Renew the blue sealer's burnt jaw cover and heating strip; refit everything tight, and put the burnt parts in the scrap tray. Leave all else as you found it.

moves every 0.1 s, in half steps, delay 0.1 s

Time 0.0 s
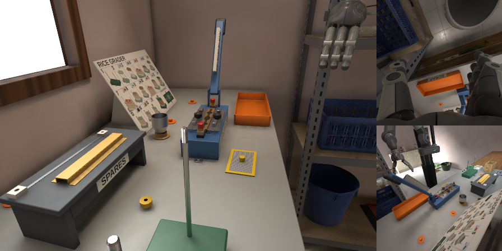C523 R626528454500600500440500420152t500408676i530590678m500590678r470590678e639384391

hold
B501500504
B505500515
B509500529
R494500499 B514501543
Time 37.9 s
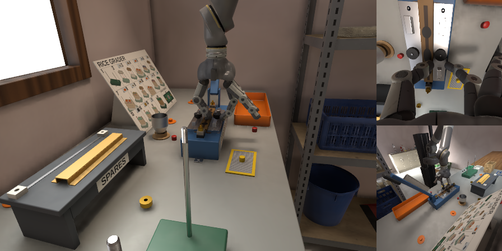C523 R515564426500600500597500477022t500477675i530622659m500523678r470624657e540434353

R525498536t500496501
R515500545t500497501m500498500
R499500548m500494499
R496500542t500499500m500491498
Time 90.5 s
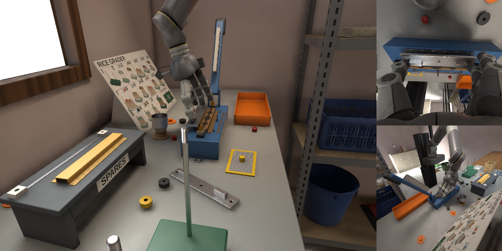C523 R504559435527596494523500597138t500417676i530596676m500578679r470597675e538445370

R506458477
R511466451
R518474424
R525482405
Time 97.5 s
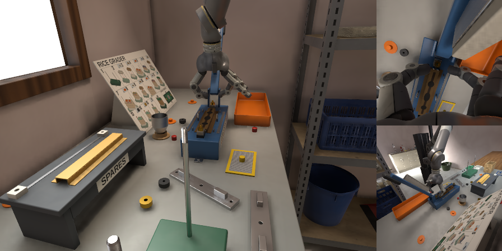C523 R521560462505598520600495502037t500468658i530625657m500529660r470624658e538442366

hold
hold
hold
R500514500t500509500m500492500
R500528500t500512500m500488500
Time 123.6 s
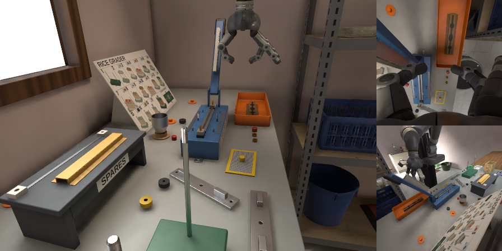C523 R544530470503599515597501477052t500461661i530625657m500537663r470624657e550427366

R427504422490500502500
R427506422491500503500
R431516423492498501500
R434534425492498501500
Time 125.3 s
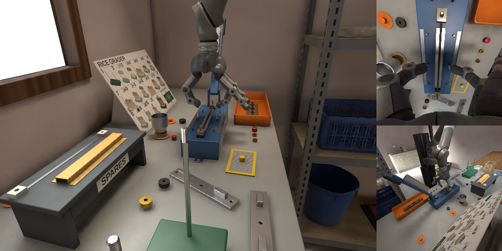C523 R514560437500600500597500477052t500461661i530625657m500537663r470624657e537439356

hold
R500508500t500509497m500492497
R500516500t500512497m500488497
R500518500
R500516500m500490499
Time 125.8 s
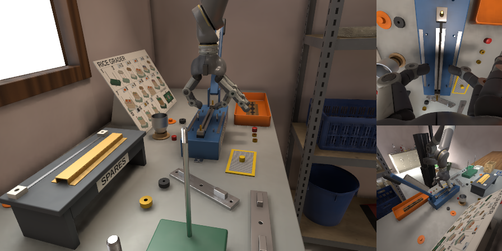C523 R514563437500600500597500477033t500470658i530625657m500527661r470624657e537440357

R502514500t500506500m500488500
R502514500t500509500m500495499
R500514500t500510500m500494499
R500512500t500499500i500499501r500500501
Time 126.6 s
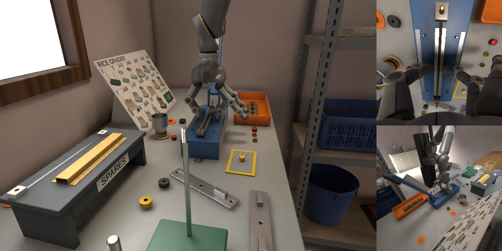C523 R514569437500600500597500477011t500480658i530623658m500514660r470621661e535443358

R500506500t500501499i500501500m500498499
R500504500t500502498i500495504m500495497r500499501
R500504500t500502500i500500501m500501500r500505496
Ri500501499m500502501r500505496
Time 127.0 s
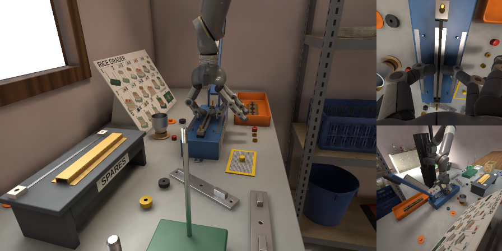C523 R514570437500600500597500477006t500482657i530621660m500512658r470621660e535444358

Rr500504497
Rm500502501
Rt500500501m500502501
hold
Rt500504501m500497501
Rm500496501
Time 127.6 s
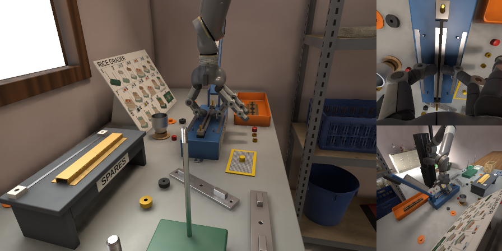C523 R514569437500600501597500477007t500484657i530625657m500514660r470624658e535444358

Rt500504500m500496500
Rt500504500m500495500
Rt500504500m500495500
Rt500501500m500499500
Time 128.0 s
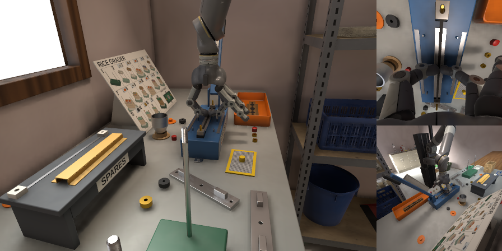C523 R514569437500600501597500477000t500488658i530625657m500510660r470624658e535444358

Rt500501498i500498502m500496497r500499500
Rt500504497i500493506m500492495r500496503
Rt500506496i500493506m500489493r500493506
Ri500492506m500489494r500493505
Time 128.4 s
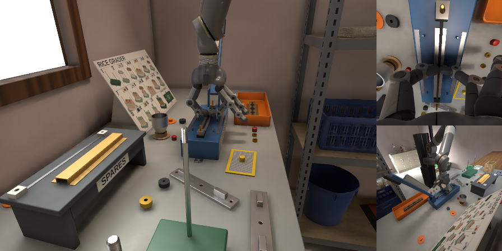C523 R514569437500600501597500477000t500488658i530620661m500510660r470616664e535444358

Ri500492506r500494504
Ri500492506r500495504
Ri500492505r500492505
Ri500492505r500492505
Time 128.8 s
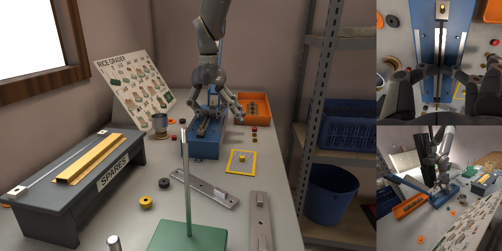C523 R514569437500600501597500477000t500488658i530610668m500510660r470609669e535444358

R500500500i500492505r500495503
R500496500i500492505r500496502
R500492500i500492504r500496502
R500488500
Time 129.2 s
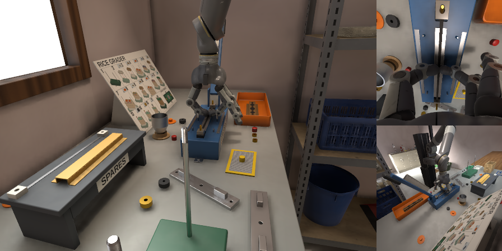C523 R514569437500600500597500477000t500488658i530601674m500510660r470602673e535443358

R500486500r500496502
R500486500i500496501
R500490498
Ri500498501r500497501
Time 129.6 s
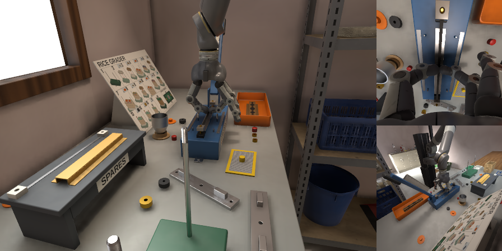C523 R514566437500600501597500477000t500488658i530595676m500510660r470599675e536442357

hold
hold
R500496500r500498501
R500490500
R500484500
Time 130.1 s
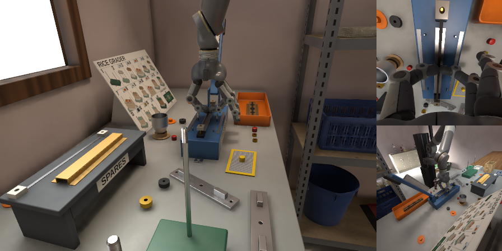C523 R514565437500600500597500477000t500488658i530595676m500510660r470596676e536441357

R500482500
R500478500
R500478500
R500486500
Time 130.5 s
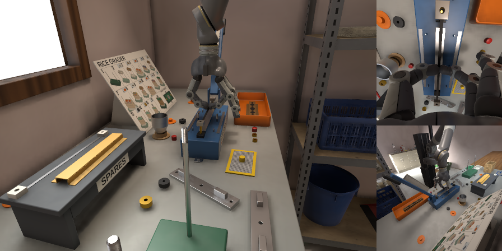C523 R514561437500600501597500477000t500488658i530595676m500510660r470595677e537439356

R500496500498500500500
hold
hold
hold
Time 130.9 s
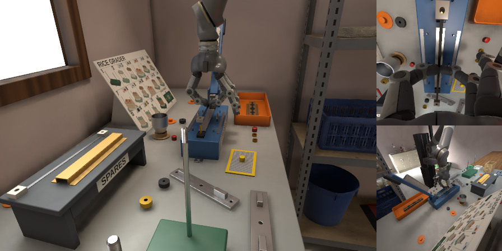C523 R514560437500600500597500477000t500488658i530595676m500510660r470595677e538439356

R504482501
R510462503
R527444510
R550438518
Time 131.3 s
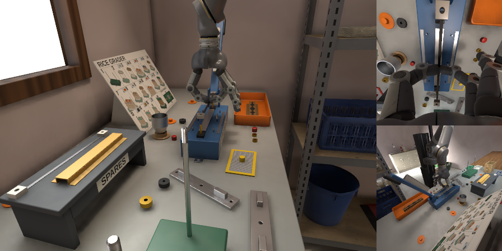C523 R516554437500600500597500477000t500488658i530595676m500510660r470595677e541434355

R573450527
R588470535
R588490548
R582504559
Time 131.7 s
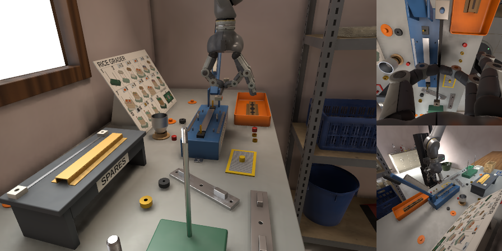C523 R532545444500600500597500477000t500488658i530595676m500510660r470595677e548428361

R570512571
R558514582
R551508589
R551500591
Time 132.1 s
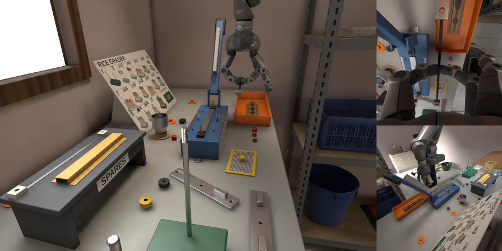C523 R547547461500600499597500477000t500488658i530595676m500510660r470595677e550433376

R551494589
R551494589
R549506588
R548524584
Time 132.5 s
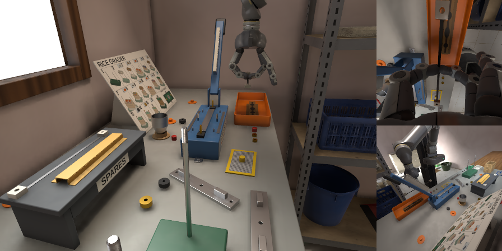C523 R558547481500600499597500477000t500488658i530595676m500510660r470595677e555440393

R540552569
R530574553
R515584533
R508582515
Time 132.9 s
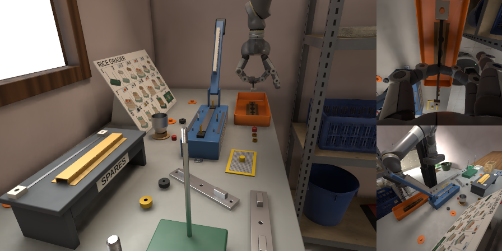C523 R567559495500600499597499477000t500488658i530595676m500510660r470595677e559453406

R501562504
R500538500
R498518498
hold
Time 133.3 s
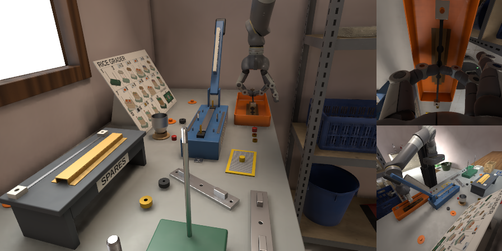C523 R567571497500600499597500477000t500488658i530595676m500510660r470595677e559459409

hold
hold
R500500500
hold
R500502500
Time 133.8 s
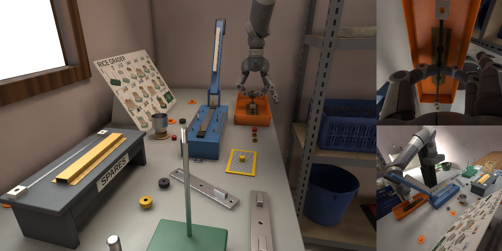C523 R567572497500600500597500477000t500488658i530595676m500510660r470595677e558458409

R500512500
R500522500
R502526500
R502524500502500500500
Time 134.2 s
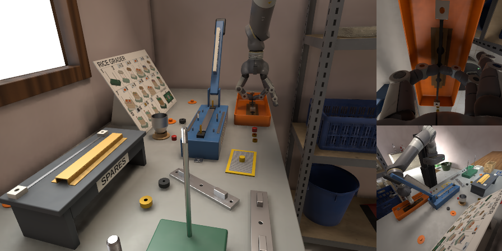C523 R567576497500600500597500477000t500488658i530595676m500510660r470595677e558461410

R500520500
R498518498
R500516500
R500514500
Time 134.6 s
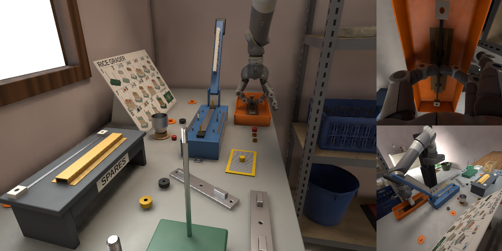C523 R567580497500600500597500477000t500488658i530595676m500510660r470595677e558463411

R500508500
R500506500
hold
hold
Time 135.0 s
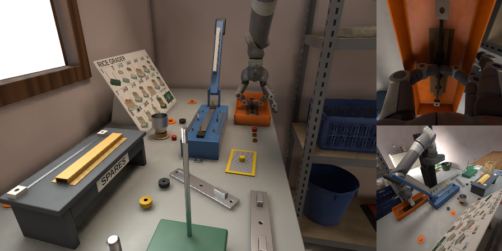C523 R567582497500600500597500477000t500488658i530595676m500510660r470595677e558464411

hold
Rt500505497m500492496
Rt500502499m500497499
Rt500499500m500501500
Rt500497500m500502500
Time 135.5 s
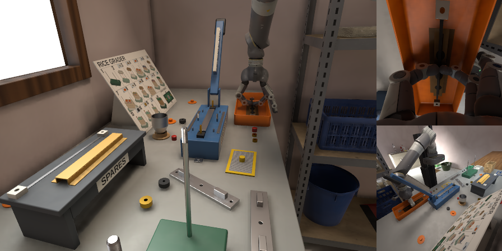C523 R567582497500600500597500477000t500488658i530595676m500510660r470595677e558464411

Rt500496500m500504500
Rt500494500i500514493m500506500r500514493
Ri500520489r500519490
Rt500497500i500519488r500517490
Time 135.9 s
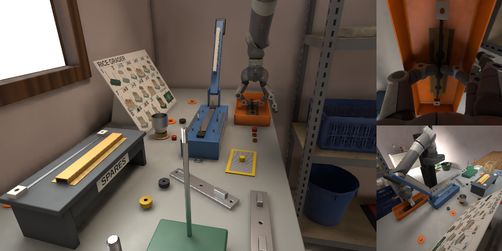C523 R567582497500600500597500477006t500484658i530597675m500513660r470597675e558464411

Ri500514490r500512491
Ri500511491r500509493
Ri500509493r500510491
Rr500508494
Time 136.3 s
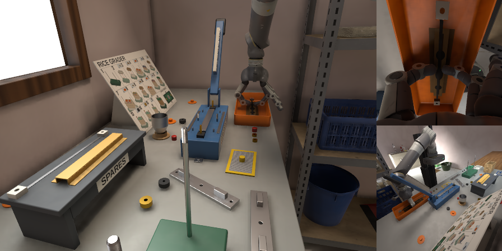C523 R567582497500600500597500477011t500481658i530620660m500516660r470618663e558464411

R500496498
R500492498
R500486500
R500470500
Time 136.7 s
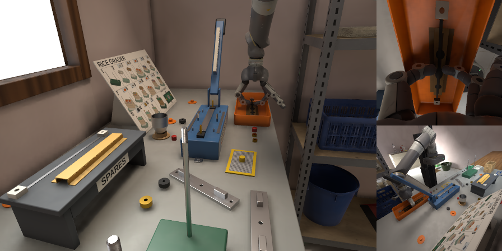C523 R567581497500600500597500477012t500481658i530625657m500516660r470624657e558463410

R500450500
R500424500
R498406498
R497396495
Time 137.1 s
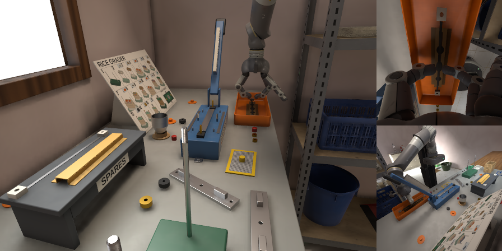C523 R567570497500600501597501477012t500481658i530624657m500516660r470624657e558457408

R491394491498502500500
R486396486
R481398479
R470402469
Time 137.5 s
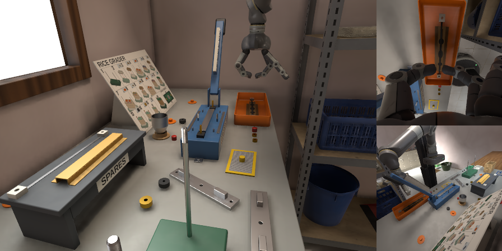C523 R565544494500600501597501476012t500481658i530624657m500516660r470624657e560442399

R462410460
R447426448
R437444438
R430468429498502498500
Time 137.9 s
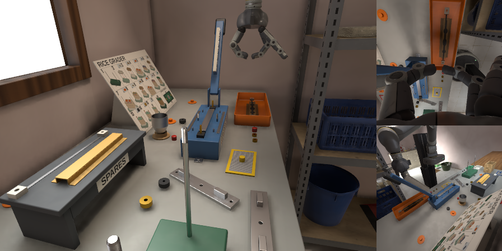C523 R555526484499600501597501476012t500481658i530625657m500516660r470624657e558432386

R426486424
R423496424
R425498424
R425500424
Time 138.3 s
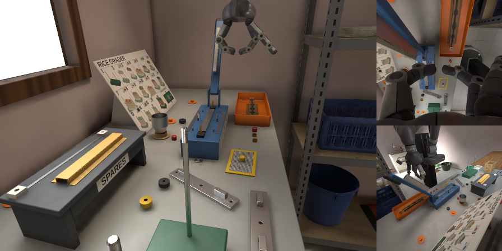C523 R539522467500600501597500475012t500481658i530625657m500516660r470624657e553427371

R425500424
R425500424
R425500424500502500500
R425500422
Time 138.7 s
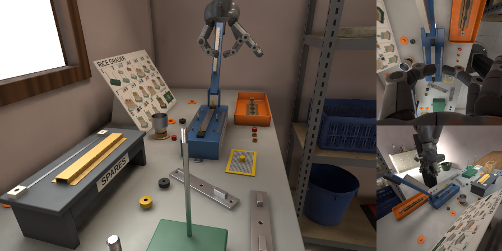C523 R522522450500600501597500475012t500481658i530624657m500516660r470624657e550425357

R425500422
R425500424
R425500424498500502500
R425500424
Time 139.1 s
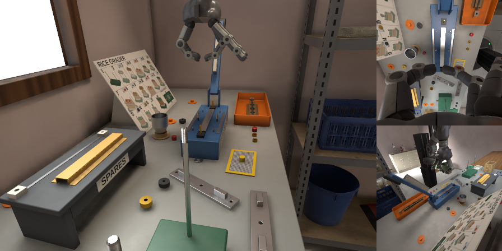C523 R505522433500600501596500474012t500481658i530624657m500516660r470624657e547426346

R426500424
R425500424
R425502424500502500500
R425500424
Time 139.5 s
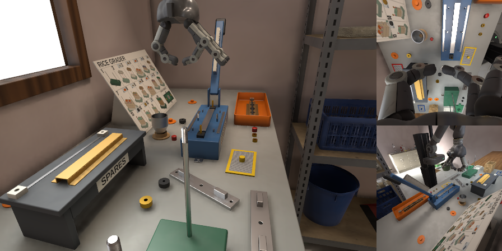C523 R488522416500600500596500473012t500481658i530624657m500516660r470624657e544429337

R426500424
R426500424
R425502424
R425502424
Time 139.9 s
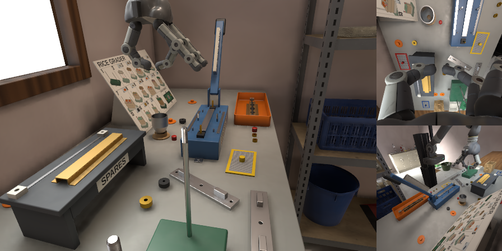C523 R472522398500600501596500473012t500481658i530625657m500516660r470624657e540434329

R426500424
R425498424498502502500
R425500424
R426506424500500500500
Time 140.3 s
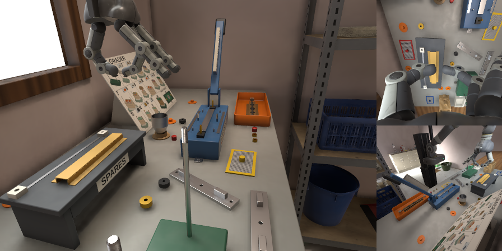C523 R455522381500600500596500472012t500481658i530625657m500516660r470624657e535442325

R426512424
R428526428500500502500
R433542435
R444564445
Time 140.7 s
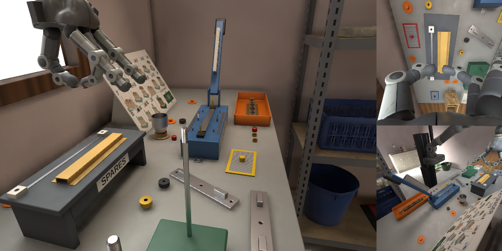C523 R439527364501600501596499472012t500481658i530624657m500516660r470624657e528454325

R456582457
R472588473500502502500
R486586488
R494566497
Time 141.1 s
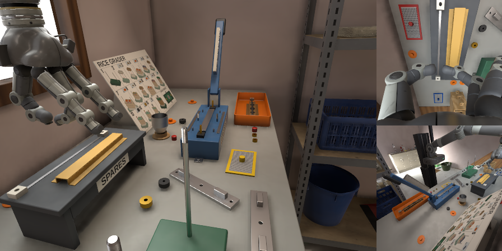C523 R430545356501600501596499471012t500481658i530624657m500516660r470624657e523467325

R498542500
R500518502
hold
hold
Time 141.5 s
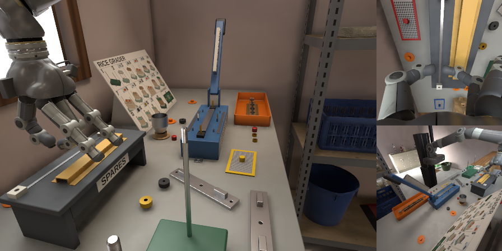C523 R430553356500600501596500471012t500481658i530624657m500516660r470624657e522469324

R500500500
hold
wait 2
R493510503500498500500
R485522506498496500500
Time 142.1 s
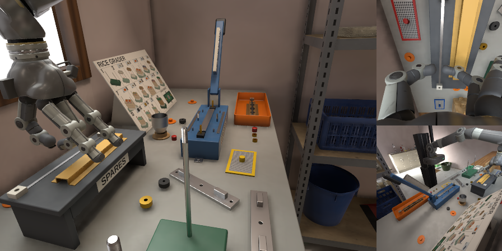C523 R430553356500600501596500471012t500481658i530624657m500516660r470624657e522470325

R487526506
R495520503
R500516500
R500516500
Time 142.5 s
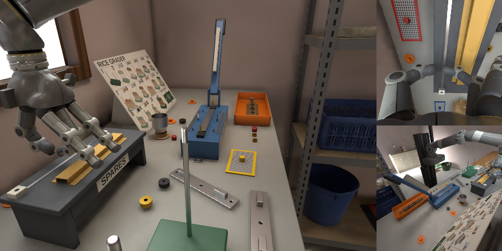C523 R428558356500600500596499472012t500481658i530624657m500516660r470624657e521474328

R500516502
R502514500
R509508497
R515502496
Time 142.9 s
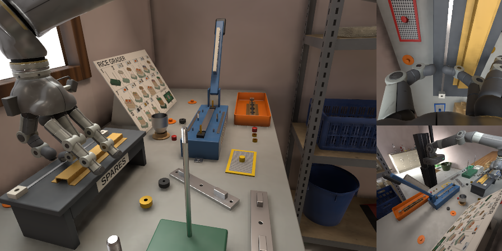C523 R428561356500600500596500472012t500481658i530624657m500516660r470624657e521475327

R519498495
R519498493
R513500496
hold
